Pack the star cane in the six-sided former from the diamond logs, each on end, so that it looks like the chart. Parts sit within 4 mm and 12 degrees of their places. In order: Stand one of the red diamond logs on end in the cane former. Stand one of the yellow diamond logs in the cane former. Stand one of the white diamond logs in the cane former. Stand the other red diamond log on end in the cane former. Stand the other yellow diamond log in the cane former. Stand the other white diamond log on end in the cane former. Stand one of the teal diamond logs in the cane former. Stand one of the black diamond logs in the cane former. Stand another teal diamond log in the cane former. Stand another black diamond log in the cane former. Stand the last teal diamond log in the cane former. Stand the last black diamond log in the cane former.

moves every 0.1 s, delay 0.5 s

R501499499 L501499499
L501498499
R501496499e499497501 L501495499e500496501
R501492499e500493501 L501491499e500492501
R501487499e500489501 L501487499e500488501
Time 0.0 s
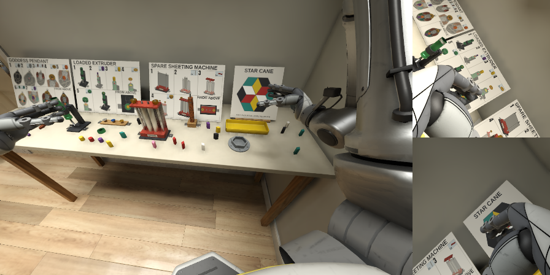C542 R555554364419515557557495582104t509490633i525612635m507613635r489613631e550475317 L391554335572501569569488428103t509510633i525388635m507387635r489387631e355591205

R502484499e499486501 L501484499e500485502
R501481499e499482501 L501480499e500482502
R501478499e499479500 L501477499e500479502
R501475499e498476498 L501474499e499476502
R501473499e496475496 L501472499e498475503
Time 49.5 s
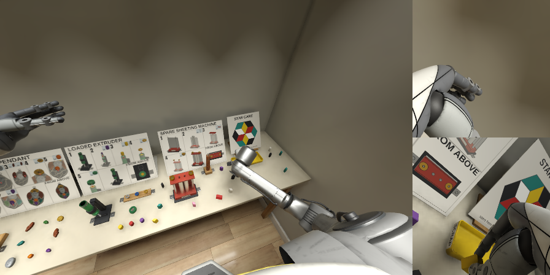C542 R556671378525597501498500600002t516538634i518562635m507549568r489547560e599634284 L392554335572501569569488428103t509510633i525388635m507387635r489387631e355591204

R516502497500519499500
R514504497499519499500e488502507
R513505498500519499500
R511507498500516500500
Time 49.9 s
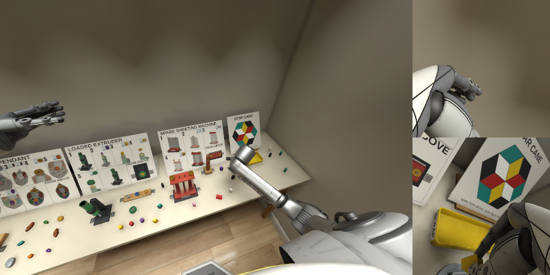C542 R562671377524597494526500597002t516538634i518562635m507549568r489547560e593636284 L392554335572501569569488428103t509510633i525388635m507387635r489387631e355591204

R507509498500512500500
R504508499500507499500
R502504499500503499500
hold
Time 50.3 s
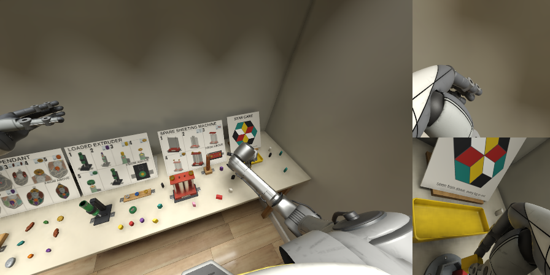C542 R569672376522597487552500585002t516538634i518562635m507549568r489547560e588638285 L392554334572501569569488428103t509510633i525388635m507387635r489387631e355591204

hold
R501503500502501498500
R501507500503503497500
R500508499503503497500
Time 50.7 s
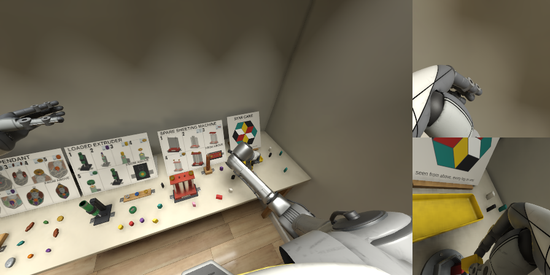C542 R572675375519597483567500574002t516538634i518562635m507549568r489547560e584639286 L392554334572501569569488428103t509510633i525388635m507387635r489387631e355591204

R500508499
R501509499
R501509499
R501510499
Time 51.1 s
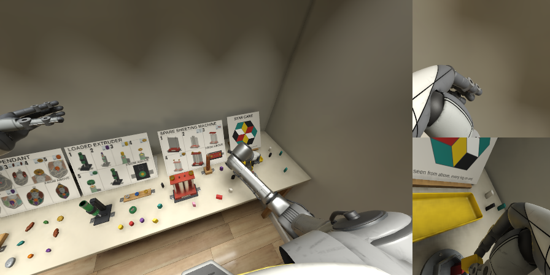C542 R572676375520597484568498573002t516538634i518562635m507549568r489547560e583639286 L392554334572501569569488428103t509510633i525388635m507387635r489387631e355591204

R501510499
R501509499t503510497
R501509499t503510497
R501509499t503510497
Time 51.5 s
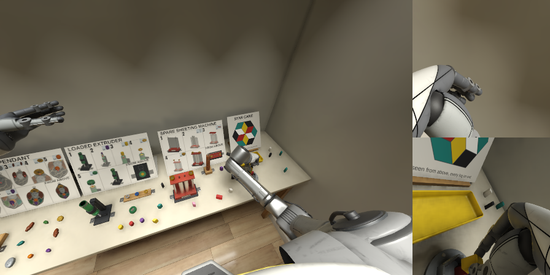C542 R572680375523596485570494571002t516538634i518562635m507549568r489547560e582640285 L392554334572501569569488428103t509510633i525388635m507387635r489387631e355591204

R501508499t503510497
R501506499t504510497i501490496
R501504499t504510497
R501502500t504510497
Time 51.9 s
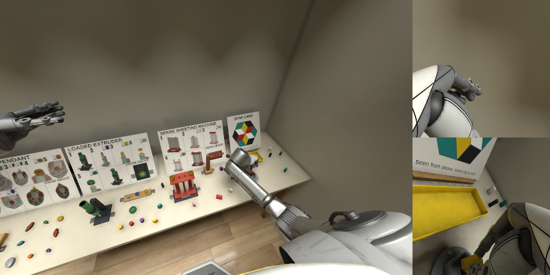C542 R572684375523596485570494571002t516538634i518562635m507549568r489547560e581640285 L392554334572501569569488428103t509510633i525388635m507387635r489387631e355591204

R501502500t504510498
Rt504510497
Rt504510497
Rt504510497
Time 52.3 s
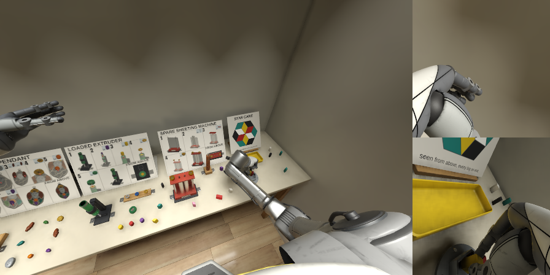C542 R572688375523596485570494571002t516538634i518562635m507549568r489547560e581641284 L392554334572501569569488428103t509510633i525388635m507387635r489387631e355591204

Rt504510497i501490497
Rt503507498i501492498
Rt501502499i500497499
Rt500499500i501500500
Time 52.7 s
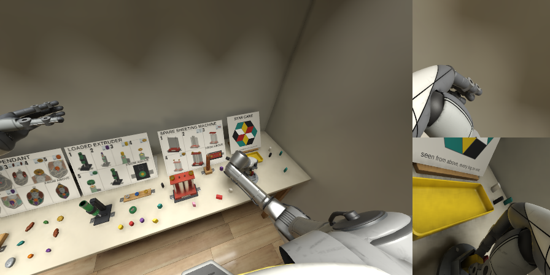C542 R572689376523596486570494571001t516538634i518562635m507549568r489547560e581641284 L392554334572501569569488428103t509510633i525388635m507387635r489387631e355591204

Ri500501500
Rt500499500
Ri500501500
Rt500498500i500502499
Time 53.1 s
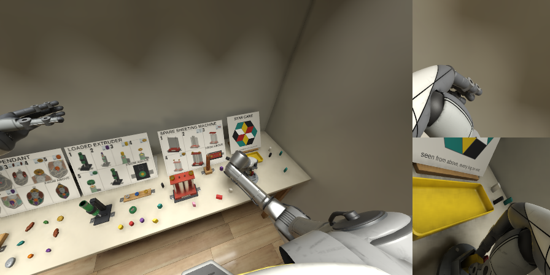C542 R572689376523596486570494571002t517538634i517563635m507548568r489547560e581641284 L392554334572501569569488428103t509510633i525388635m507387635r489387631e355591204

hold
Ri500502500m500500502r500499502
Rt500499500i499502500m500501504r500498505
R501499499t500499500m500500505r500499506
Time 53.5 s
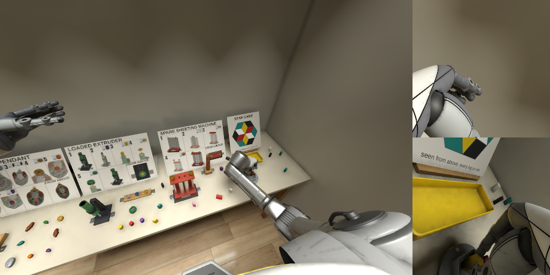C542 R572689376523596486570494571004t516536634i517564636m507548568r489547560e581641284 L392554334572501569569488428103t509510633i525388635m507387635r489387631e355591204

R501495499t500498500i499501500m500497506r500499506
R501491499m500498505r500499505
R500487499m500500505r500498504e503497504
R499485498500499500500
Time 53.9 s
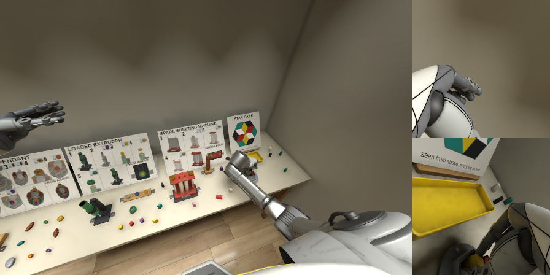C542 R572689376523596486570494571007t516534634i517567635m507548569r489546561e581641284 L392554334572501569569488428103t509510633i525388635m507387635r489387631e355591204

R494486494499494499500
R487488487497489498500m499500502r500500501
R479490481497486498500
R474493478497484498500
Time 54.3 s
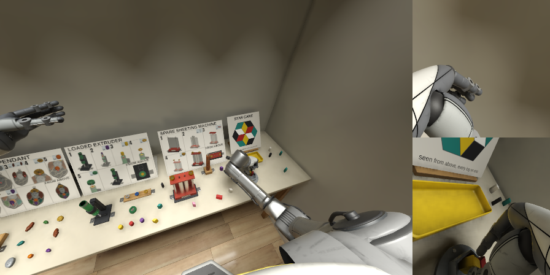C542 R572687375522596486570494571009t516533634i516568635m507546576r489544569e581641284 L392554334572501569569488428103t509510633i525388635m507387635r489387631e355591204

R472496475496484497500
R471497475496484497500e504502491
R470499474497483497500
R471501474497483497500
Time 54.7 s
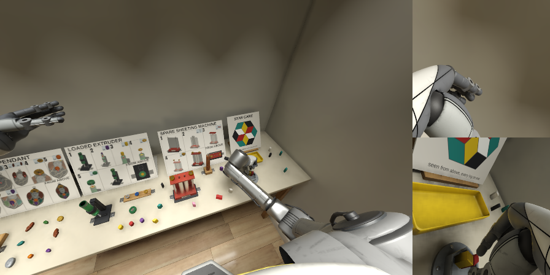C542 R568681372526596486561495579009t516533634i516568635m507547579r489543571e583641283 L392554334572501569569488428103t509510633i525388635m507387635r489387631e355591204

R471503474497484497500
R472504475497484497500
R473506477497484497500e502501495
R477508479498485497500e503500497
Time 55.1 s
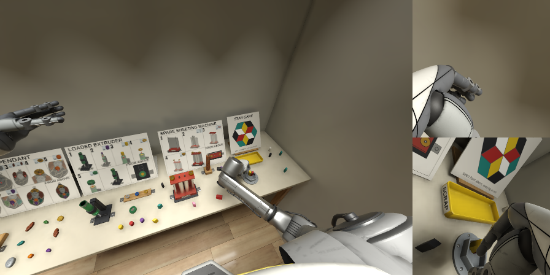C542 R556679362534594489540496592009t516533634i516568635m506547580r489543571e585642277 L392554335572501569569488428103t509510633i525388635m507387635r489387631e355591204

R485510485498489498500
R492512491499492499500
R498508496
hold
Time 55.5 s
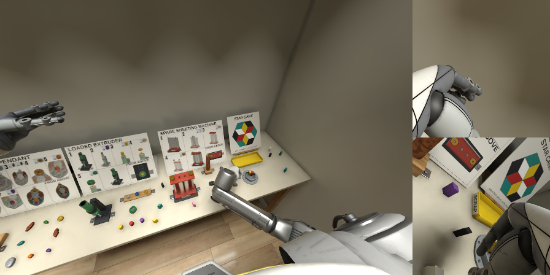C542 R543681351541591495516498599009t516533634i516568635m506547580r489543571e585643273 L392554335572501569569488428103t509510633i525388635m507387635r489387631e355591205

hold
Ri501500500
R501500500
R501503500
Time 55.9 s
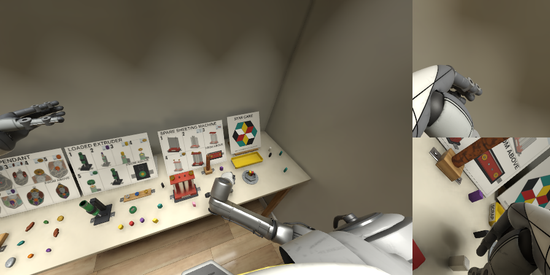C542 R537685346544590500501500600009t516533634i516568635m506547580r489543571e587643271 L392554335572501569569488428103t509510633i525388635m507387635r489387631e355591205

R500506499499499501500i499500500
R500508499
R501509500
R502509499
R501507499
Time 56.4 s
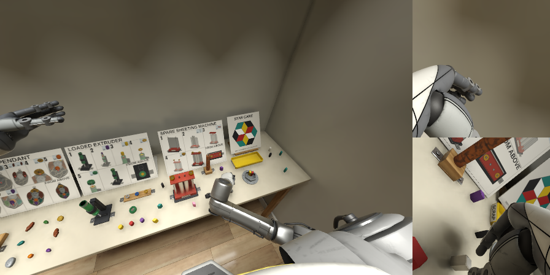C542 R537685346544590500501500600009t516533634i517568635m506547580r489543571e587643271 L392554335572501569569488428103t509510633i525388635m507387635r489387631e355591205

hold
R501500500
hold
hold
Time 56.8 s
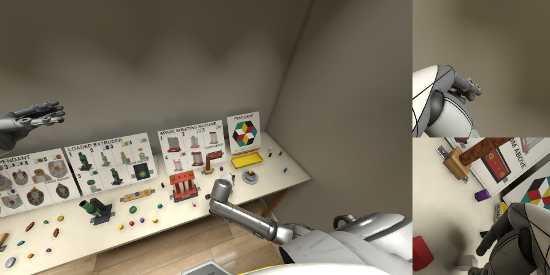C542 R536689346543590499500501600009t516533634i517569635m506547580r489543571e587643270 L392554335572501569569488428103t509510633i525388635m507387635r489387631e355591205

hold
hold
Rt500503500i500496500
hold
Rt500503500i500496500
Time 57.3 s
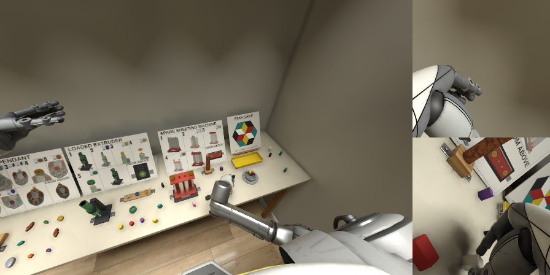C542 R536691346543590499500501600009t516533634i517569635m506547580r489543571e587644270 L392554335572501569569488428103t509510633i525388635m507387635r489387631e355591205

Rt500503500i500496500
Ri500496500
Rt500500501i500499500
Rt500503499i501497499r500500499
Rt500508497i501493497m500500497r500500497
Rt501511496i502490496
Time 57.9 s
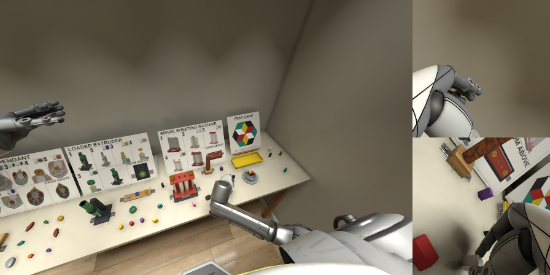C542 R537691346543590499500501600004t516536634i517564635m506547580r489543571e587644270 L392554335572501569569488428103t509510633i525388635m507387635r489387631e355591205

R501499499t500510497m500500496r500500497
R501494499t500510497m500500497r500500497
R502488500t501510497i501491497m500500497r500500497
R503479501500499500500t501510497m500500497r500501497
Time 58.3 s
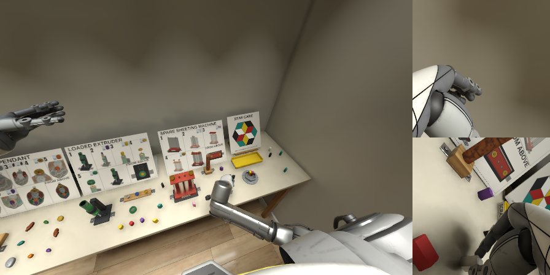C542 R537691346543590499500501600003t516536634i517563635m506547580r489543571e587644270 L392554335572501569569488428103t509510633i525388635m507387635r489387631e355591205

R505471503500498500500e507495509
R515468510500496500500t501510497m500500497r500501497
R525471518500493500500
R532478524500492500500t501510497m500500497r500501497
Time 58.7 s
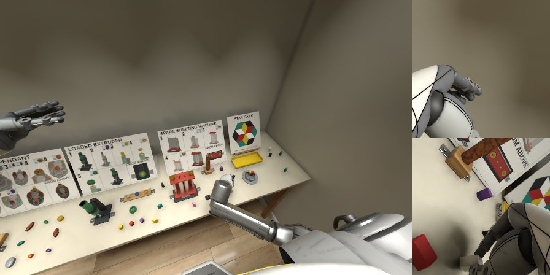C542 R537689346543590499500501600001t516537634i518562635m506547575r489543566e587644270 L392554335572501569569488428103t509510633i525388635m507387635r489387631e355591205

R536484526500492500500
R538490527501491500500t501510497m500500497r500501499e536477510
R538495528501491500500e536475509
R537500527501491500500
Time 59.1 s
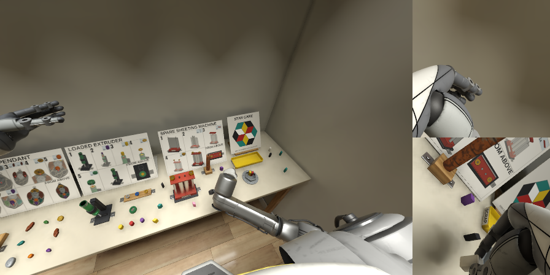C542 R541677349543590502495500600001t516537633i518562635m507548572r489544563e591641273 L392554335572501569569488428103t509510633i525388635m507387635r489387631e355591205

R534504525501492500500
R525509518501493500500
R516512510500495500500
R507509504500497501500
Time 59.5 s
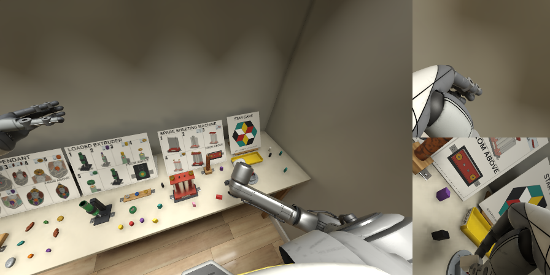C542 R555671361543590508482500598002t516537633i518562635m507548569r489546561e605633277 L391554335572501569569488428103t509510633i525388635m507387635r489387631e355591204

R502503500
R501500499501500500500
hold
hold
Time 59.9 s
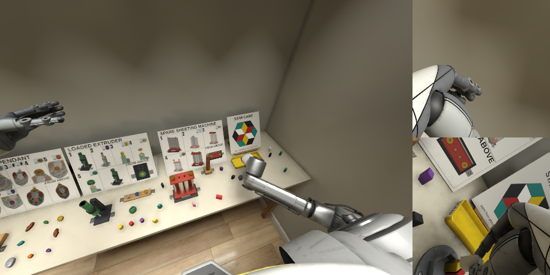C542 R568674371543590513471500596001t516537633i518562635m507548568r489546561e615625278 L391554335572501569569488428103t509510633i525388635m507387635r489387631e354591204

R500503499501501501500
R499507498503501501500
R499509498
R500508499502501500500
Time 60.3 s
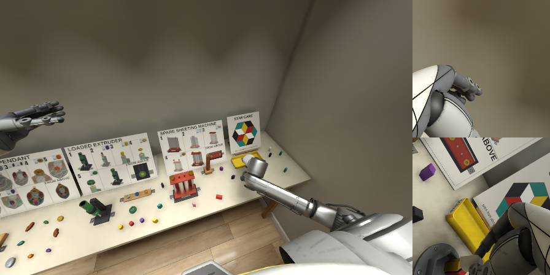C542 R569676372542590514470500595001t516537633i518562635m507548568r489546561e617624278 L391554335572501569569488428103t509510633i525388635m507387635r489387631e355591204

R501508499
R500509499
R500510499
R500510500
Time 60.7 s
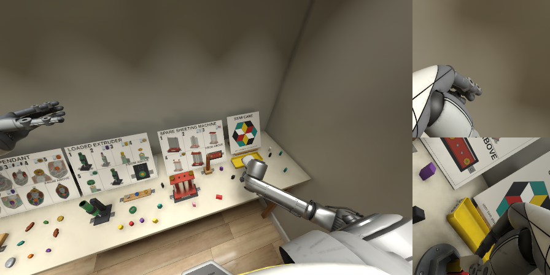C542 R568678372541590515471497596001t516537633i518562635m507548568r489546561e616625276 L391554335572501569569488428103t509510633i525388635m507387635r489387631e355591204

R500509499
R501509499
R501509499
R501508499
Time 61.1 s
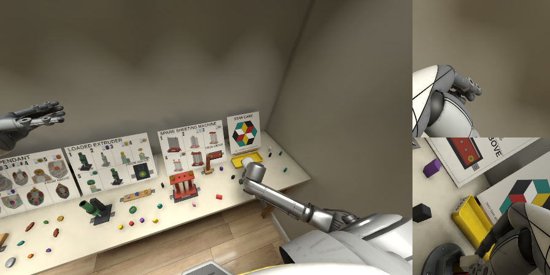C542 R568682372542590516472496596001t516537633i518562635m507548568r489546561e614627275 L391554335572501569569488428103t509510633i525388635m507387635r489387631e355591204

R501506499
R500504499
R500502499
R501501500
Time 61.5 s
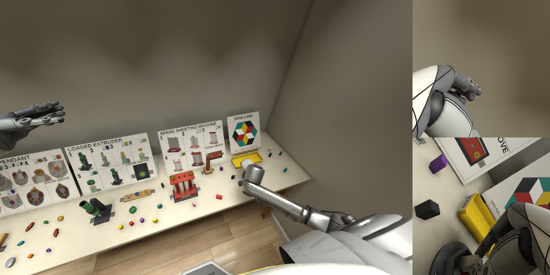C542 R568686372542590516472496596001t516537633i518562635m507548568r489546561e613629274 L391554335572501569569488428103t509510633i525388635m507387635r489387631e355591204

hold
hold
hold
Rt501505499i501496499
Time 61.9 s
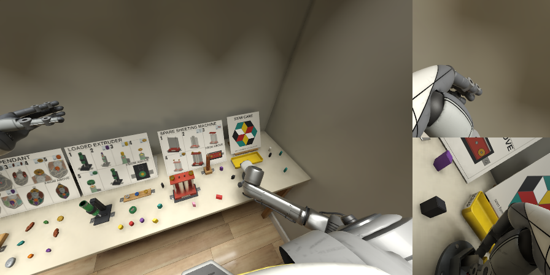C542 R568689372542590516471496596001t516537633i518562635m507548568r489546561e612630274 L391554335572501569569488428103t509510633i525388635m507387635r489387631e355591204

Rt500500499i500499500
Rt500499500i500501500
hold
Rt500499500i500501500
Ri500501500
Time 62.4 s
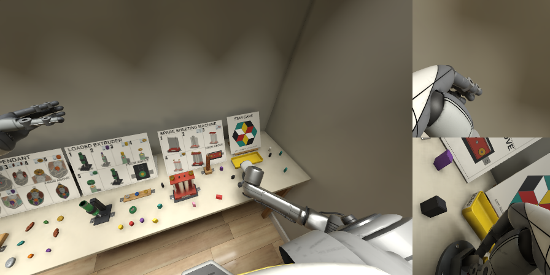C542 R568689372542590516471496596002t516537633i518562635m507548568r489546561e611630274 L391554335572501569569488428103t509510633i525388635m507387635r489387631e355591205

Rt500499500i500502500
hold
R500497499i499503500m500501503r500499504e502497504
R500493499t500499500m500499505r500498506
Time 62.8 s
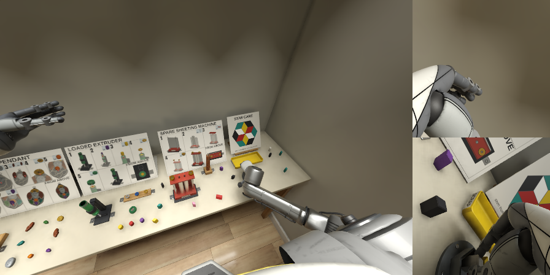C542 R568689372542590516471496596004t516535634i518563635m507548568r489546561e611630274 L391554335572501569569488428103t509510633i525388635m507387635r489387631e355591204

R500488499t500498501i499502500m500499508r500498507
R500483498r500499506
R496479494499501503500m500501504
R490477487499503507500m500500502r500500502
R484480482498505511500m500500502r500500501
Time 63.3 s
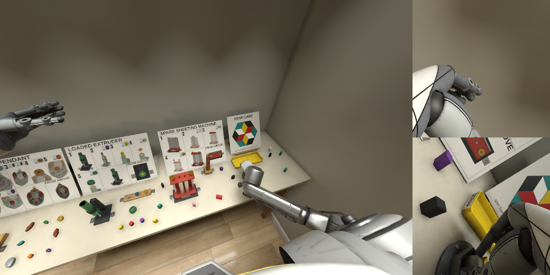C542 R568689372542590516471496596007t516535633i517567635m507548570r489545563e612629274 L391554335572501569569488428103t509510633i525388635m507387635r489387631e355591204

R482487479497506515500m500500502
R482493479497507517500m500500503
R483498480498507517500m500500502
R483500481498507517500e494508482
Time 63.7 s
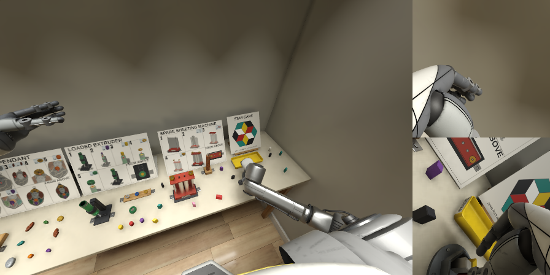C542 R567681370539591515473496596009t516533634i517568635m507547577r489543570e614628275 L391554335572501569569488428103t509510633i525388635m507387635r489387631e355591204

R483501481497507517500e494508481
R483503481497507517500e492509479
R483504481498507517500e491510477
R484505481498507517500e490509475
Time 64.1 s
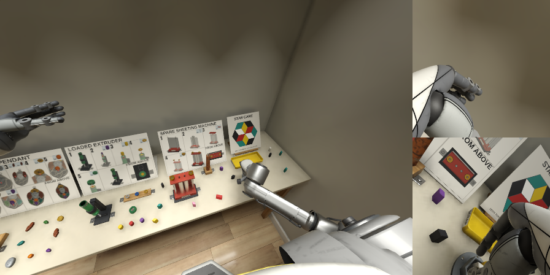C542 R558677361518598509483494598009t516533634i517568635m507547580r489543571e614630268 L391554335572501569569488428103t509510633i525388635m507387635r489387631e355591205

R484506481498507517500
R484507482497507517500
R484509482497507517500
R484510483498507517500
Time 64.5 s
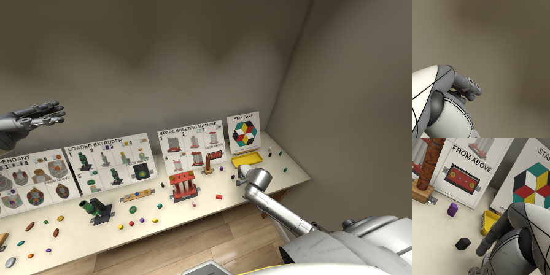C542 R549678353494600504494495600009t516533634i517568635m507547580r489543571e611633259 L391554335572501569569488428103t509510633i525388635m507387635r489387631e355591205

R484512483498508517500
R484513484498508517500
R483514486498507516500
R485516489498506514500
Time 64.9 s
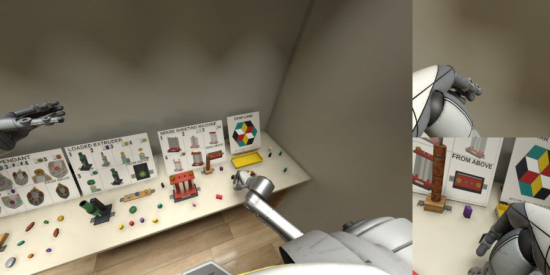C542 R541680346470595502506499600009t516533634i517568635m507547580r489543571e606637248 L391554335572501569569488428103t509510633i525388635m507387635r489387631e355591205

R488517493498504512500
R493512496499503508500
R498505498
hold
